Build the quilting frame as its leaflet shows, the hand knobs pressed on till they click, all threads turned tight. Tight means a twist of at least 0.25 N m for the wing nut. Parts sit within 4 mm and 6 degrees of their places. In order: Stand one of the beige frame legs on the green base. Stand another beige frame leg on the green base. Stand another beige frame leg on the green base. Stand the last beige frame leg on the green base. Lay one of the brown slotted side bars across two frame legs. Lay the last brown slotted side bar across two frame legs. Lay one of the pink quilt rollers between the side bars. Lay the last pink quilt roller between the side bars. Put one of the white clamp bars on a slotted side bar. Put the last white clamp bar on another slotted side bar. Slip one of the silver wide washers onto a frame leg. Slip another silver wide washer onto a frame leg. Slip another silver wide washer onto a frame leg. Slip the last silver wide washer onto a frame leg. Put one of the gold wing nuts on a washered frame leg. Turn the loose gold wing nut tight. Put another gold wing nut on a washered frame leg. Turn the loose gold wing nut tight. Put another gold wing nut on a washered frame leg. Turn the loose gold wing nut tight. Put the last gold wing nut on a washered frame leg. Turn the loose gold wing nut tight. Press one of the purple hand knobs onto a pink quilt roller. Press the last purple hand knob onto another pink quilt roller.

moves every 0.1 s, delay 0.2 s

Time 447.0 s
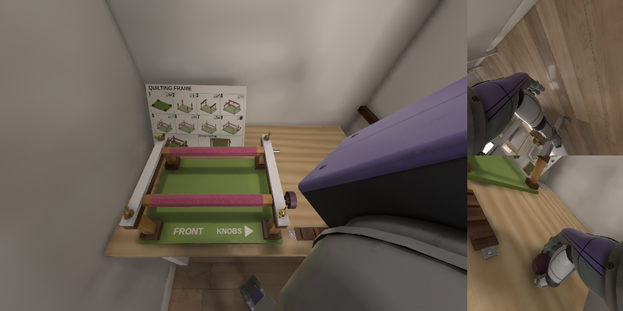C550 R617636303500600500449499586046t515515624i523577626m506576626r490540566e604524301 L496710137592539492533436569096t515512623i521394624m504394625r487393622e452601168 E460550

Rt501506499i500497499m500496499
Rt502523495i499490498m500490496r500500498
Rt503538488i498483495m499484493r500500497
Rt504542485i498480494m499481492r500500497
Rt504542485i498478494m499479492r500500497
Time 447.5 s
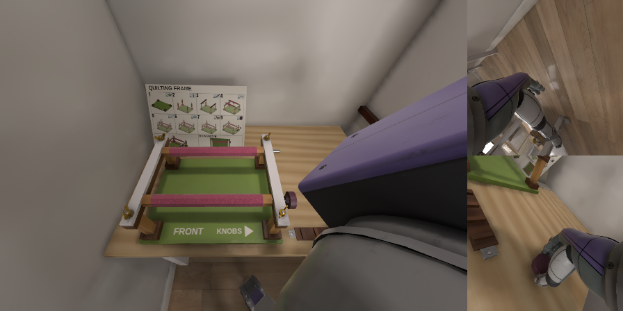C550 R617636303500600500449499586041t515517624i523573625m506572625r490540565e604524301 L496710137592540493533436569096t515512623i521394624m504394625r487393622e452601168 E460550

Rr500500497
Ri498478494r500500497
R499498500r500501497
R496488502499500503500e500489499
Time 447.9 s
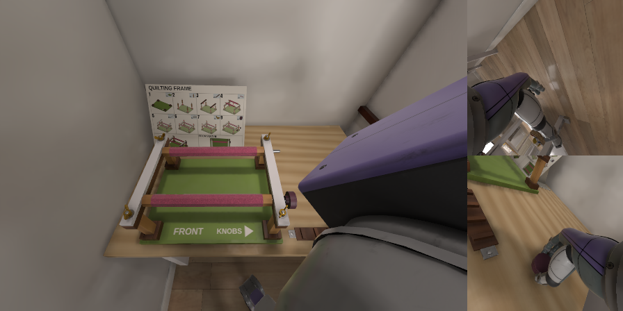C550 R617636303500600500449499586039t515518624i523573625m505571625r490540561e603524301 L496710137592540493533436569096t515512623i521394624m504394625r487393622e452601168 E460550

R490477507499501508500t503542485r500501497e497480501
R476474516497503518500e495485505
R461477525496504528500e495495506
R455479529495504534500t504542484r500501499
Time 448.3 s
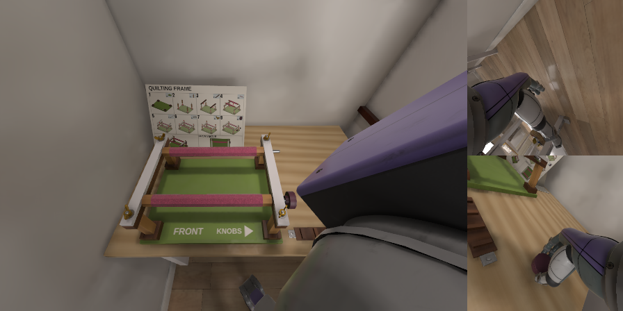C550 R615631304495600500450498587039t515518624i524573625m505571625r490542558e603520301 L496711138592540493533436569096t515512623i521394624m504394625r487393622e452601168 E460550

R453480529496504535500
R452480530496505536500
R452481530495505536500
R451481530495504536500
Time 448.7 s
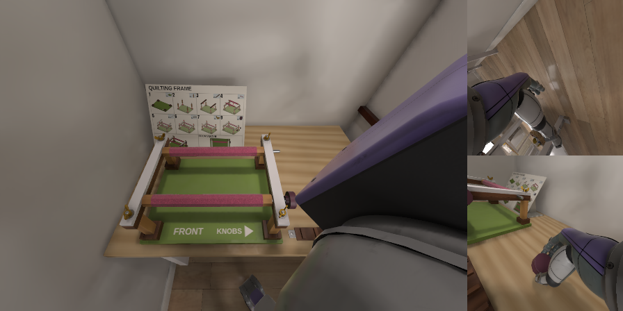C550 R593620316448585495461481590038t515518624i524573625m505571625r490543556e602521303 L496710137592540492533436569096t515512623i521394624m504394625r487393622e452601168 E460550

R451482530495505536500
R450482529495505536500
R451483528496505534500
R451484527496505533500
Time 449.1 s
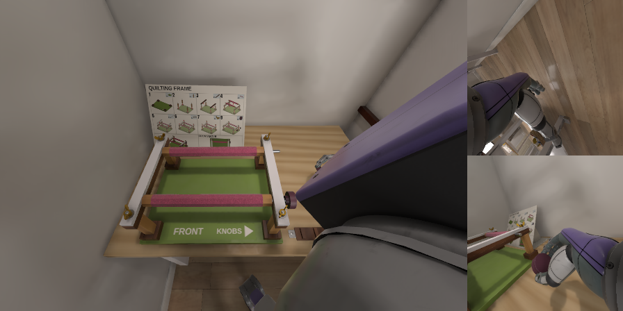C550 R574612327416553494477473593038t515519624i524573625m505571625r490543556e601527305 L496710137592540493533436569096t515512623i521394624m504394625r487393622e452601168 E460550

R456486524496504529500
R464490517497503521500
R473494509498502512500
R486497503
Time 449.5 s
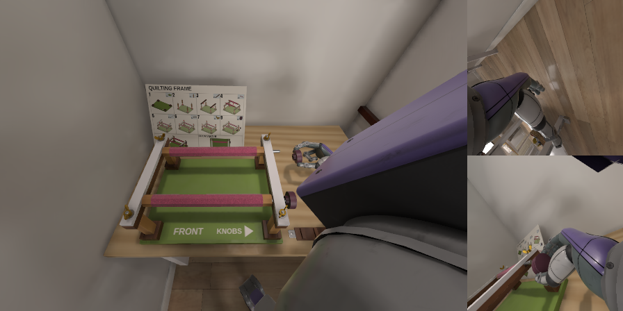C550 R554604338401510498495472596038t515519624i524573625m505571625r490543556e598538308 L496710137592540493533436569096t515512623i521394624m504394625r487393622e452601168 E460550

R495500501
hold
R500500500
hold
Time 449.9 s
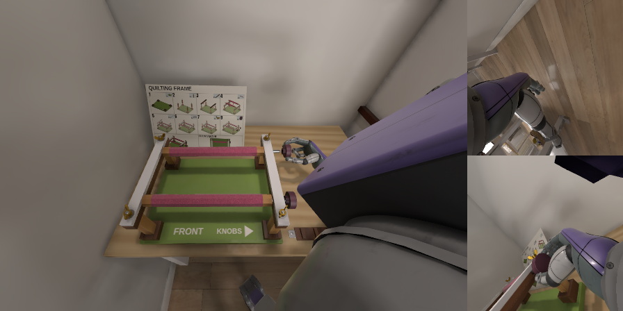C550 R547602341400499500500474597038t515519624i524573625m505571625r490543556e596541309 L496710137592540493533436569096t515512623i521394624m504394625r487393622e452601168 E460550

hold
hold
R498501500501501500500
R495502500
R492502499500501501500
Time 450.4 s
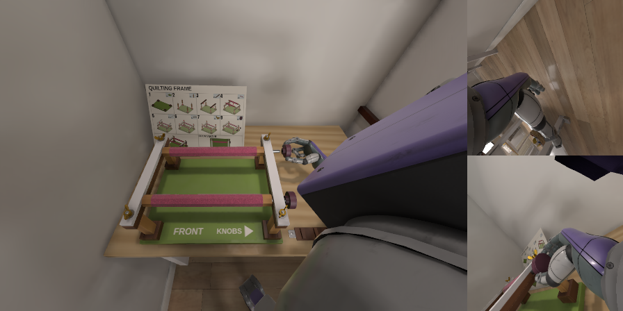C550 R547602341400500500500474596038t515519624i524573625m505571625r490543556e596541309 L496710137592540493533436569096t515512623i521394624m504394625r487393622e452601168 E460550

R492501500
R493500500500501500500
R494500500t503541485m500480493
R496500500
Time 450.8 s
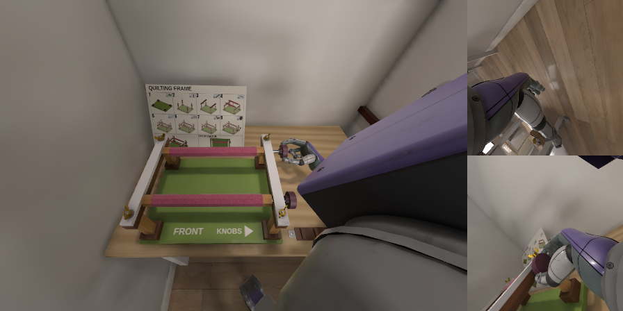C550 R544603341400499501501473596038t515519624i524573625m505571625r490543556e596542309 L496710137592540493533436569096t515512623i521394624m504394625r487393622e452601168 E460550

hold
hold
hold
R497500500
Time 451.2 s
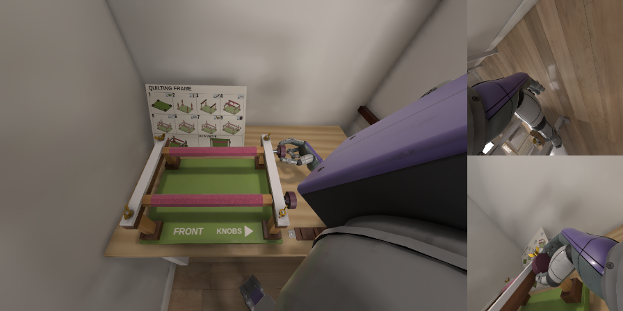C550 R542603341400499502502473596038t514519624i524573625m506572625r490543556e596542309 L496710137592540493533436569096t515512623i521394624m504394625r487393622e452601168 E460550

R493500500
R490500500
R490500500
R491500500t505541484i497478493
R491500500
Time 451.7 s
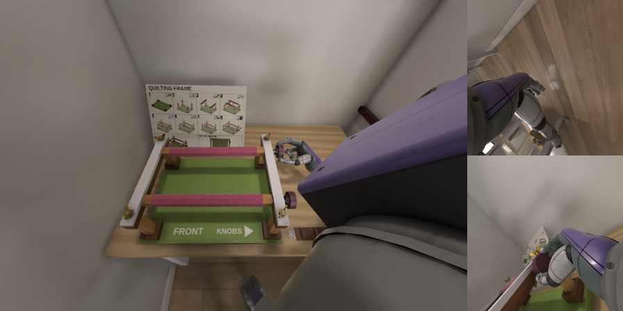C550 R539603341400499502502473596038t513519624i524573625m506572625r490543556e595542309 L496710137592540493533436569096t515512623i521394624m504394625r487393622e452601168 E460550

R490500500
R488500499
R488500499
hold
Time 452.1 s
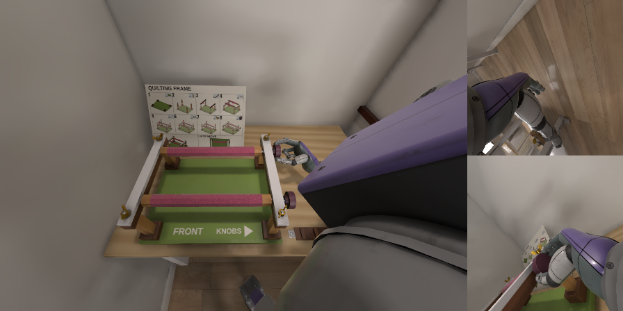C550 R537603341400499502502473596038t514519624i523573625m506572625r490543556e595542309 L495710137591540493533436569096t515512623i521394624m504394625r487393622e451601168 E460550

hold
R495500500
R499500499
R502500499
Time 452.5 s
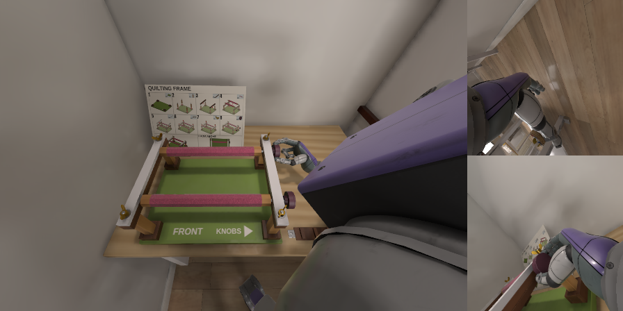C550 R537603341400499502502473596038t514519624i523573625m506572625r490543556e595542309 L495710137591540493533436569096t515512623i521394624m504394625r487393622e451601168 E460550

R505500500
R508500500
R509500500t505541485i498479494m500479492
R506500500
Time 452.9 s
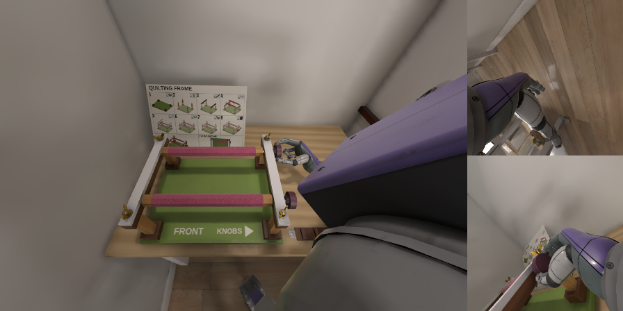C550 R539602341400499502502473596038t514519624i523573625m506572625r490543556e596542309 L496710137592540493533436569096t515512623i521394624m504394625r487393622e452601168 E460550

R504501500
hold
hold
R501500500
R499500500
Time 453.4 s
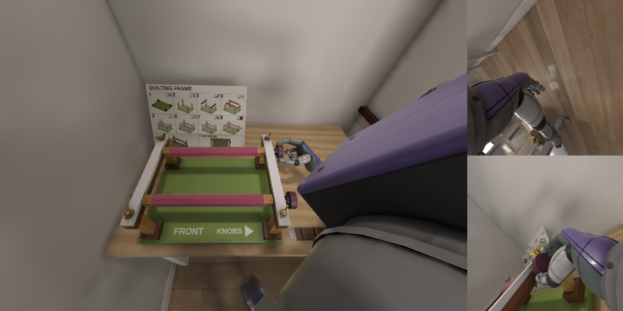C550 R540603341400499502502473596039t514519624i523573625m506572625r490543556e596542309 L496710137592539493533436569096t515512623i521394624m504394625r487393622e452601168 E460550

R497500500
R496500500
R496500500
hold
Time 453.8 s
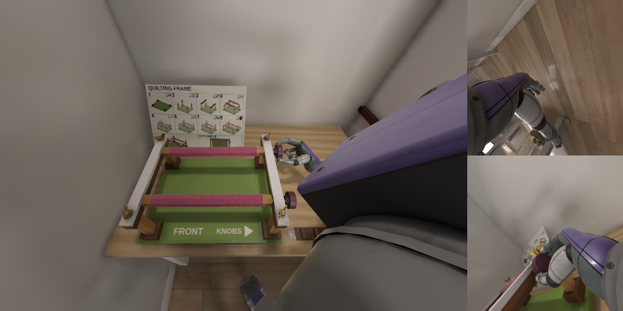C550 R539603341400499502502473596039t514519624i523573625m506572625r490543556e595542309 L496710137592540493533436569096t515512623i521394624m504394625r487393622e452601168 E460550

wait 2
R500500500t502522495i499489498m499489497
R501500500t501500500i500499500m500499500
Rt500499500i500501500m500501500
R501500500t500499500i500502500m501502500
R502500500t500499500i500502500m500502500
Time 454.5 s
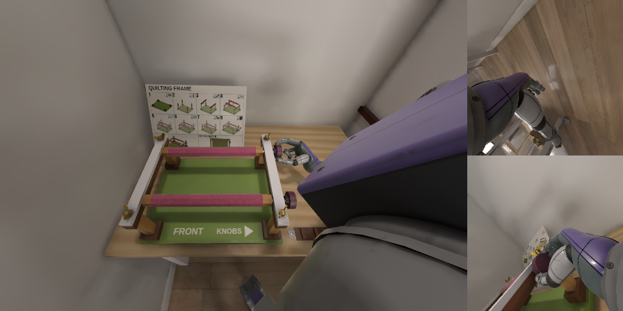C550 R539603341400499502502473596042t514516624i524574625m506573626r490543556e596542309 L496710137592540493533436569096t515512623i521394624m504394625r487393622e452601168 E460550

R504500500t500499500i500502500m500502500
R513500500t500493500i500508500m500507500r500499504
R522500500t500495500m500507500r500498506
R531500500t501497500i500504500r500498506
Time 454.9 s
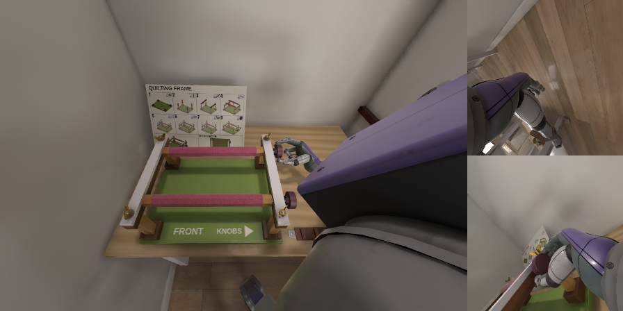C550 R540603341400499502502473596046t514515624i524576625m506576626r490543556e596542309 L496710137592540493533436569096t515512623i521394624m504394625r487393622e452601168 E460550

R531500500t501500500r500499505
R522500500t501501500r500500504
Rr500500503
hold
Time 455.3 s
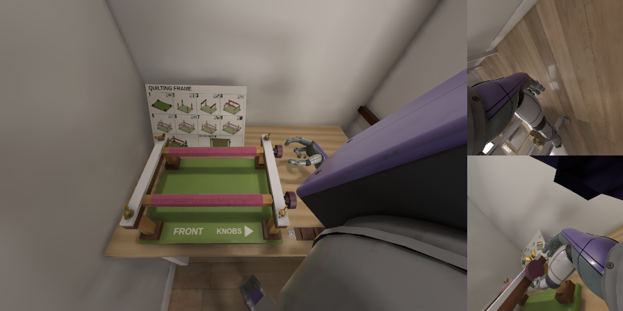C550 R551603341400499502502473596057t515510624i524582625m506582626r490540563e596542308 L496710137592540493533436569096t515512623i521394624m504394625r487393622e452601168 E460550

hold
hold
hold
hold
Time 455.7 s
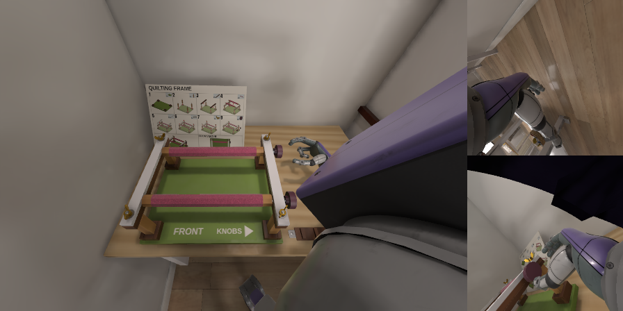C550 R553602341400499502502473596056t515511624i524582625m506582626r490540566e597542308 L496710137592540493533436569096t515512623i521394624m504394625r487393622e452601168 E460550

hold
hold
hold
hold
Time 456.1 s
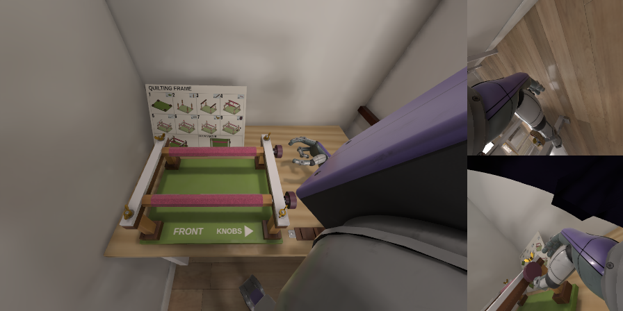C550 R553602341400499502502473596056t515511624i524582625m506582626r490540566e597542308 L496710137592540493533436569096t515512623i521394624m504394625r487393622e452601168 E460550

hold
hold
hold
hold
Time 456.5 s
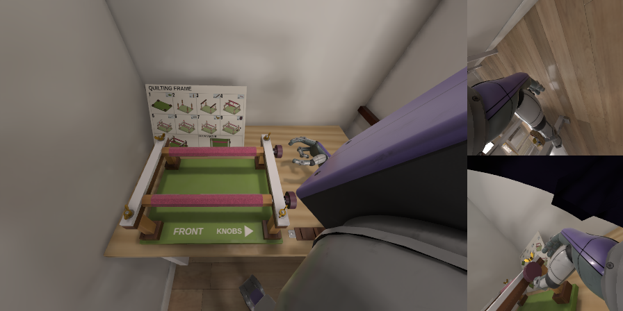C550 R553602341400499502502473596056t515511624i524582625m506582626r490540566e596542308 L496710137592540493533436569096t515512623i521394624m504394625r487393622e452601168 E460550

done
